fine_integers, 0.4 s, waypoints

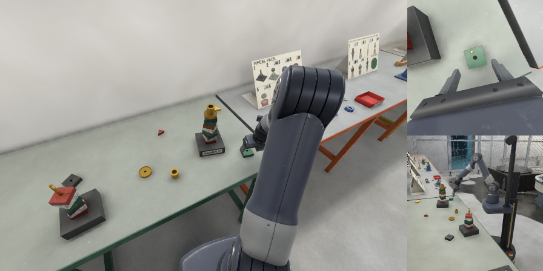R 500 -224 68, 33 0 -94, -2 -100 0, 75. Base. Camera 20 131 705, 69 -18 -71, -25 -97 0
49974,-22410,6762,-30953,253,-5332,7484,0,0,0

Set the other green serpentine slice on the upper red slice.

51627,-22737,2362,-30988,206,-5376,7483,14,-16,1
